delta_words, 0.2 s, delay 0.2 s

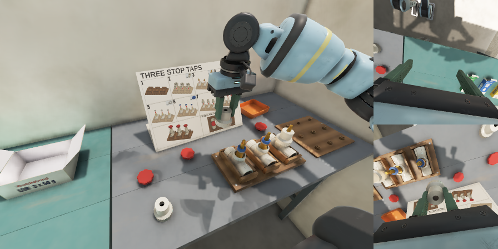R 115 252 372, 0 100 0, -95 0 -33, 35. L -320 252 12, 0 100 0, -93 0 -37, 110. Base. Camera 1246, 0 62 78, 100 0 0

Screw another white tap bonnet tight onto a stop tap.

R right 101 up 5 near 1 ccw 15 close 34 L up 1 tipaway 0 B500500500
